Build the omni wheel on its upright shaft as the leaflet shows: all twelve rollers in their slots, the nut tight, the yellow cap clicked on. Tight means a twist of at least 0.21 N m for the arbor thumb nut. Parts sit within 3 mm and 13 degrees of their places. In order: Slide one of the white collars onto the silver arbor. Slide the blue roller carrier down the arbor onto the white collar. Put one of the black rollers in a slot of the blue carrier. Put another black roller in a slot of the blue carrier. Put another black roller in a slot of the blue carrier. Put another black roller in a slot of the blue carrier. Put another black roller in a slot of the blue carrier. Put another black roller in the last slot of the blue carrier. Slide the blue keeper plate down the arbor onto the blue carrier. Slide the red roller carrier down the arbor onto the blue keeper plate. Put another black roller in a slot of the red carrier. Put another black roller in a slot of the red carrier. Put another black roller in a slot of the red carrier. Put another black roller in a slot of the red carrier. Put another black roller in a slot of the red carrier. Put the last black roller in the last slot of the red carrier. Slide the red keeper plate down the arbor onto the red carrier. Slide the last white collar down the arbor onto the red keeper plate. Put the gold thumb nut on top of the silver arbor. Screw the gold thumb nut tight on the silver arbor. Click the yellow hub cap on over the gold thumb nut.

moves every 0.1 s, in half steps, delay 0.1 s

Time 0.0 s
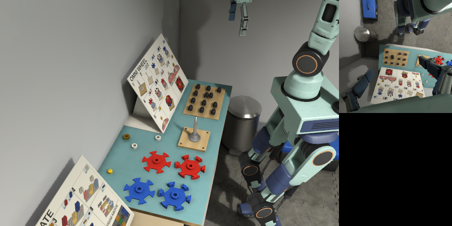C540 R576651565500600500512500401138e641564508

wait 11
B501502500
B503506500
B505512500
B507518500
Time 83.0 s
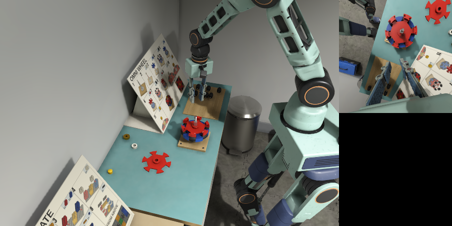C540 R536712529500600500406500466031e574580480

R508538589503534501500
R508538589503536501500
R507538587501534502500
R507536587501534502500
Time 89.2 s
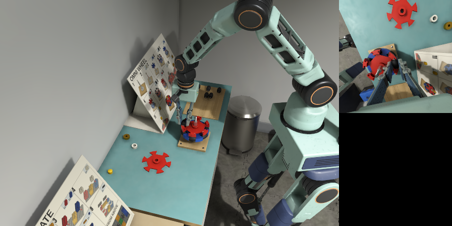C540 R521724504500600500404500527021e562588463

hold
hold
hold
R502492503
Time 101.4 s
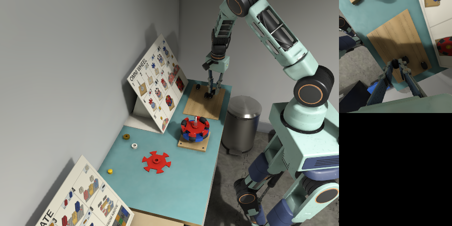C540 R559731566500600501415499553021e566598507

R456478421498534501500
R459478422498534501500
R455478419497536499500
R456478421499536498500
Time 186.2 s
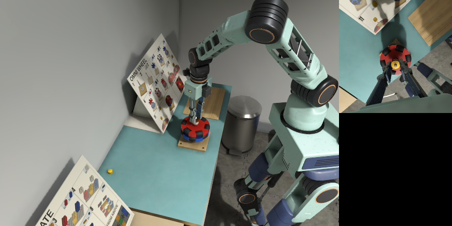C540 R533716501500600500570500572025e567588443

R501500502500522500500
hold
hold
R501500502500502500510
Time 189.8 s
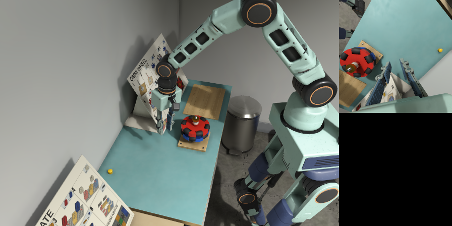C540 R500716483495600501423497436031e565586462

R426530459501468506500
R427530460501466506500
R427530460503466505500
R426532459503466505500
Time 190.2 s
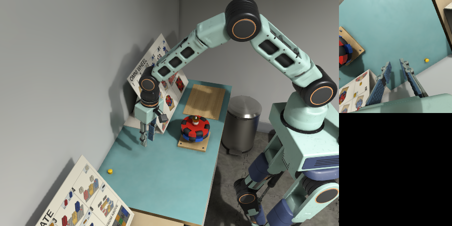C540 R483723475492600502442497418031e555595460

R427532460503466505500
R427530460503468505500
R427530460503468505500
R426532459503468505500
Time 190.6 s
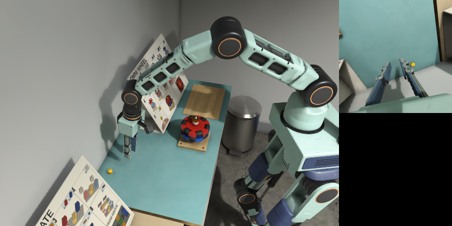C540 R467730466489599502465498407031e547608458

R429534461503472505500
R435532462503478505500
R451526474502486503500
R470522486
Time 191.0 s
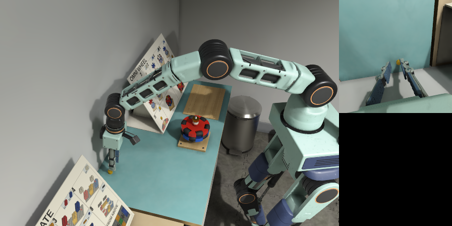C540 R452737458487599502483500401031e539624456

R487512494
hold
hold
hold
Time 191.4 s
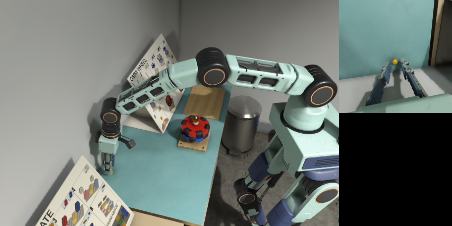C540 R449739456486599502484500401031e537630456

R499512503
R499522505
R498524504
R498518501
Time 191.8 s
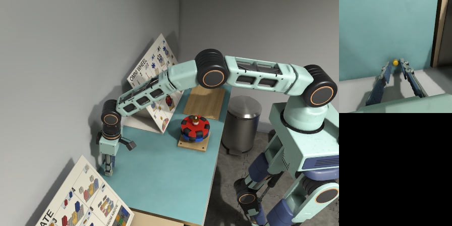C540 R449742457486599502484500401031e537632456

R500510500
hold
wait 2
R500500500500500500469
hold
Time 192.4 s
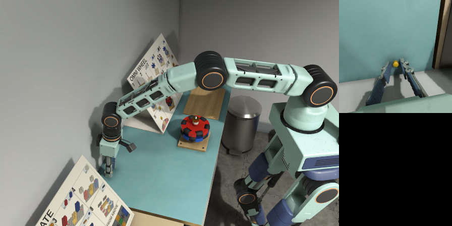C540 R449744457486599502484500401031e536633456

hold
hold
hold
hold
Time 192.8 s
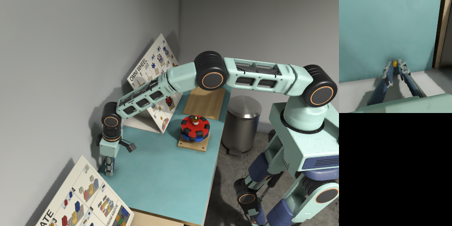C540 R449744457486599502484500401017e536633456

R504490502
R510474505
R531460516
R557456531500502500500
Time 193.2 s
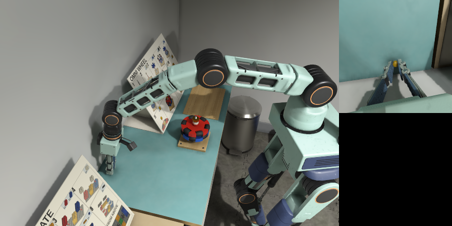C540 R450741457486599502484500401017e537630456

R574458541500506500500
R583460543501508497500
R584464542501506497500
R584466545501506497500
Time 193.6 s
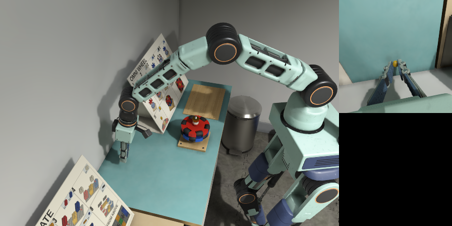C540 R465732465485599503481500402017e545610459

R585466547501508497500
R584466545501508497500
R584466545501506497500
R585466547499506498500
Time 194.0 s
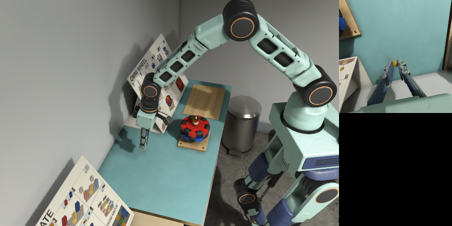C540 R484725475485599503476500403017e556594463

R583466543499508498500
R584466545501508497500
R583466543501506497500
R584466545501506497500
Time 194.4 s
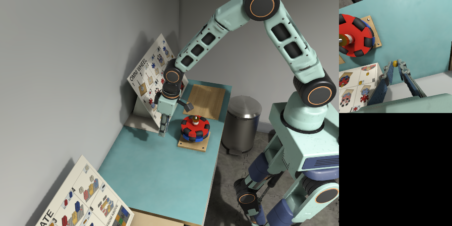C540 R503717485485599504471499404017e569582468

R584468545501506497500
R584468545499508498500
R578472544
R572478538501504497500
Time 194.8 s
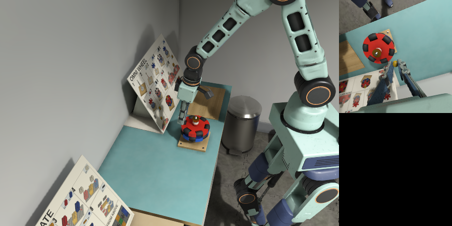C540 R521710494486599504466499406017e584574472

R554492528
R533506520
R516510511
hold
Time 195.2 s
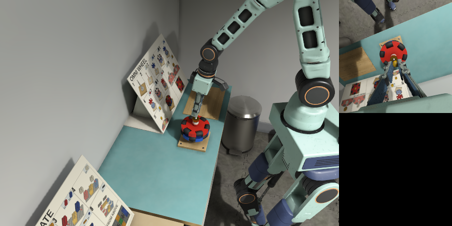C540 R534708501486599505464500407017e592570474

hold
hold
R498510501
R498518501
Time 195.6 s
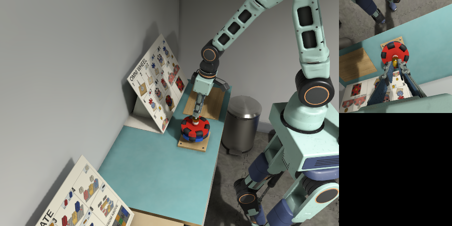C540 R534708501487599505464500407017e592570474

R498518501
R500514500
R500514500
R498512501
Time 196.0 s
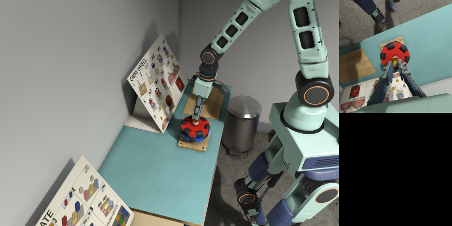C540 R534712501487599505464500407017e589572475

R499514503
R499518503
hold
hold
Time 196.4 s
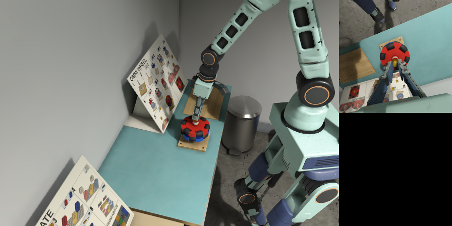C540 R534713501486599505464500407017e588572475

hold
hold
R501508502
R501502502
